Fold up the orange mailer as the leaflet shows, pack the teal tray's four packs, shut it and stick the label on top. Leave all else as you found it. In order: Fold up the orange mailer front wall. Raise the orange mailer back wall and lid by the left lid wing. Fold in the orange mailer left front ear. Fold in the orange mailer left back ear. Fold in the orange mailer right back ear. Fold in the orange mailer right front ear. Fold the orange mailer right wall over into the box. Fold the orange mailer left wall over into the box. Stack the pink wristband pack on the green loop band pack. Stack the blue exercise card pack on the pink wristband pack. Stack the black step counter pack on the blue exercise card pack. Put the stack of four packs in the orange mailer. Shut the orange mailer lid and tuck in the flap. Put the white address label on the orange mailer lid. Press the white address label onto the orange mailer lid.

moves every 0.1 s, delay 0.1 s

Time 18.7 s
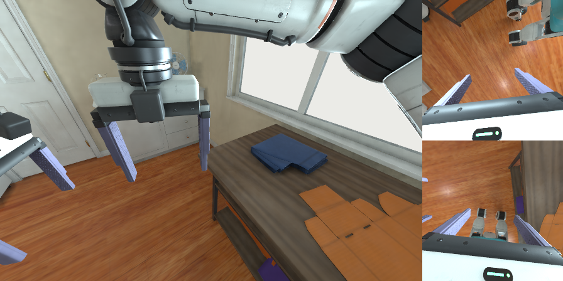C534 R480554300500600500598500522128e555498299 L418573286500600500521500402128e372518229 E488534

B512499431
B513499427
L501500500 B514499424
L501500501 B514499421
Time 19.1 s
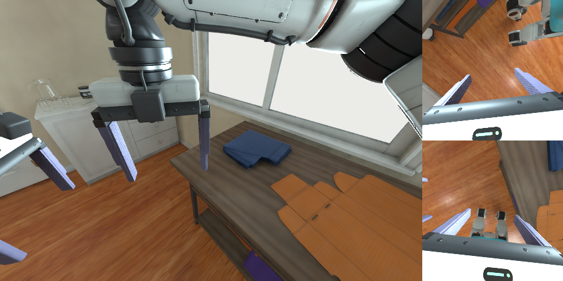C534 R480554300500600500598500522128e555498299 L418573286500600500521500402128e372518229 E488534

B514499419
B515499417
R501500500 B515499416
B515499416
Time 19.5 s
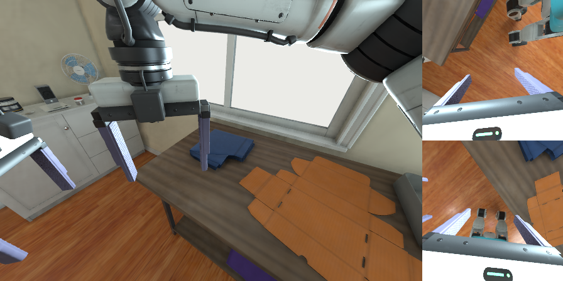C534 R480554300500600500598500522128e555498299 L419573287500600500521500402128e372518229 E488534

B515499416
B515499417
B515499419
B514499421
